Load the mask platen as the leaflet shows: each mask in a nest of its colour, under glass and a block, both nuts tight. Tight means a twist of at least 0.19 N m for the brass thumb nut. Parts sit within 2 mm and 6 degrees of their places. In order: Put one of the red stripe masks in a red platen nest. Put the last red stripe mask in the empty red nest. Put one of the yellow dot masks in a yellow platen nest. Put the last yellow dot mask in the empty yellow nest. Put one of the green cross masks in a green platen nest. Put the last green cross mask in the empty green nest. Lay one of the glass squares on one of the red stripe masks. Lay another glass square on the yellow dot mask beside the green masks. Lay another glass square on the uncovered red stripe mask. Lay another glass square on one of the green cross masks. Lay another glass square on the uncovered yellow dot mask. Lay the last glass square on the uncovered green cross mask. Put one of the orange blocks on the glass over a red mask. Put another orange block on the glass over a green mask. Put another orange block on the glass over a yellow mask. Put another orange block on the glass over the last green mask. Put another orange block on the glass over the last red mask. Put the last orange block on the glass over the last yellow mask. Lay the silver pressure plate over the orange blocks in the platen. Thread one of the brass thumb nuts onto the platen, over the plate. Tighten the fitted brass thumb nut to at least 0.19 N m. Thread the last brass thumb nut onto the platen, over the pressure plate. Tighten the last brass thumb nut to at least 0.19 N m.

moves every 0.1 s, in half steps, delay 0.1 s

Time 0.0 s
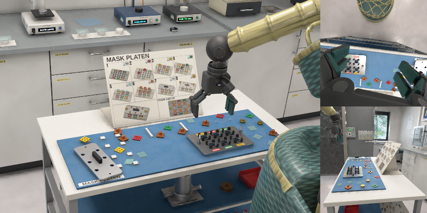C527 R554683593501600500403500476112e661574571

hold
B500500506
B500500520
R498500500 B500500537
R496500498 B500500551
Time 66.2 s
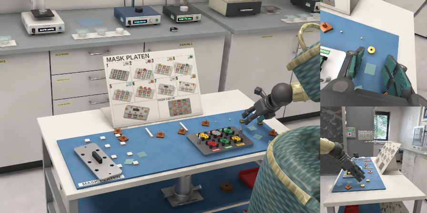C527 R612731675474577559592500540051e736647609

R500526498
R498518500
R500512498
R500508498
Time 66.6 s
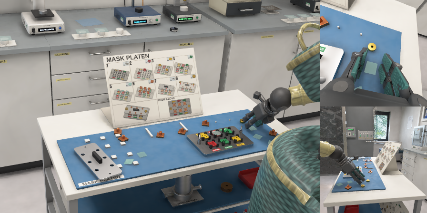C527 R612735675475577559592499539039e735648611

hold
hold
R498502500500500500490
R498502500500500500490
R498502500500500500490
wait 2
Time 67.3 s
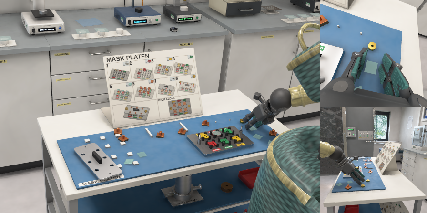C527 R612735675475577559592499539039e735648611

hold
R500504500500500500490
hold
hold
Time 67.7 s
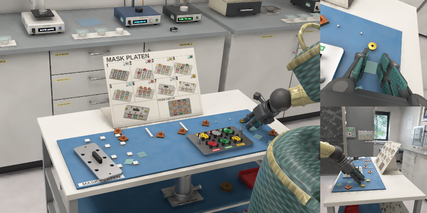C527 R612735675475577559592499539030e735648611

hold
hold
hold
R498486498
R496466494e509492491
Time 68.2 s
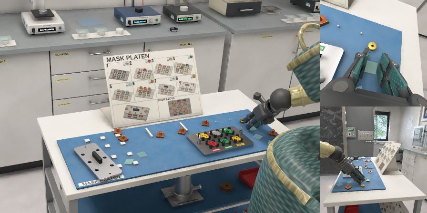C527 R612734675475577559592500539029e735648611

R482448477500498500500e505486492
R469438458
R456434443
R447438431500498500500
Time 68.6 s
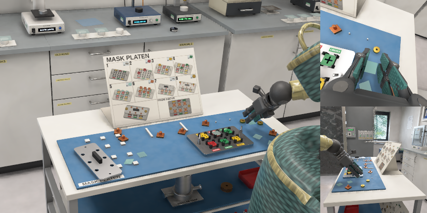C527 R607724668474577559592500540029e735644609

R443448424e464454508
R443460422500498500500
R447488427
R452512437500498500500
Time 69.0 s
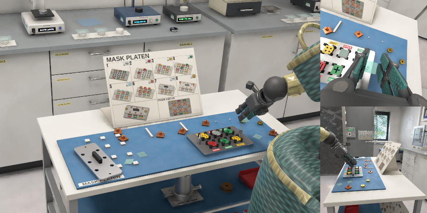C527 R596714652474576559591500541029e727634611

R467532456e458494525
R480544475498498500500
R491546489
R496536494
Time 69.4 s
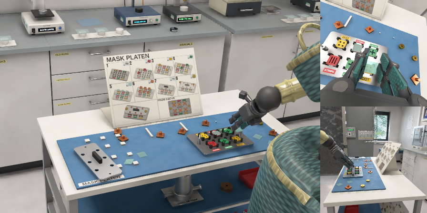C527 R590721644473577558591500542029e717630616

R496520496500498500500
R498510498
hold
R502500500
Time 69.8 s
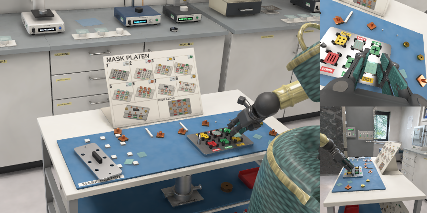C527 R589725643473577558590500543029e715632618

hold
hold
hold
R500504500
R500506498
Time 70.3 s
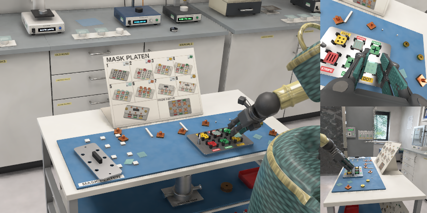C527 R589725643473577558590500543029e715632618

R500508498
R498510500
R498512500
R500512500
